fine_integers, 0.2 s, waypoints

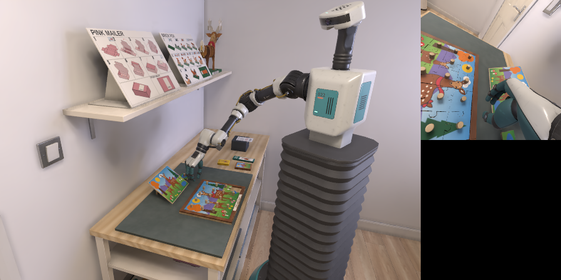R 323 -500 74, -1 0 -100, 100 7 -1, 21, tips 15 29 125, 24 65 125, 7 65 125, -10 40 66, -21 39 59. Base. Camera 1061 451 742, -62 -70 -36, -75 66 1
32320,-49959,7356,-21398,-22899,99,2134,1539,2896,12483,2387,6513,12528,680,6547,12537,-971,4040,6603,-2148,3928,5941,0,0,0

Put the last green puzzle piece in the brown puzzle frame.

32159,-56292,7270,-27535,-15135,41,2125,1542,2857,12485,2387,6528,12532,678,6598,12513,-973,4045,6590,-2111,3852,5872,-41,-34,-1
